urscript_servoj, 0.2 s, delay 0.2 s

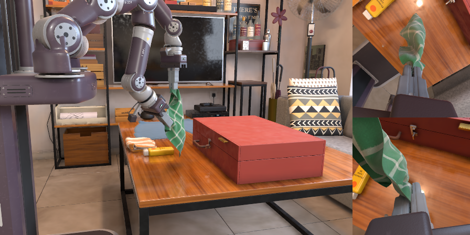R joints -30 51 14 130 -1 -59 1, 409 13 198, 60 36 -72, 50 -87 -1, 6. L joints -15 37 -8 112 0 39 57, 446 84 330, 0 0 -100, 67 -74 0, 2. Torso joints 622. Base. Camera 184 -1076 423, 23 96 -18, 97 -23 0
servoj([-0.5217, 0.8884, 0.2455, 2.2661, -0.0099, -1.0330, 0.0107]) # right
rq_move(240) # right
servoj([-0.2650, 0.6444, -0.1433, 1.9594, 0.0061, 0.6828, 0.9998]) # left
rq_move(249) # left
set_torso([0.622])
set_base([0.000, 0.000, 0.0000])

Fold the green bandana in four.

servoj([-0.4493, 0.7498, 0.1115, 2.2815, -0.0356, -0.5018, 0.0440]) # right
rq_move(251) # right
servoj([-0.2061, 0.6309, -0.1150, 2.0140, 0.1628, 0.6048, 0.8948]) # left
rq_move(253) # left
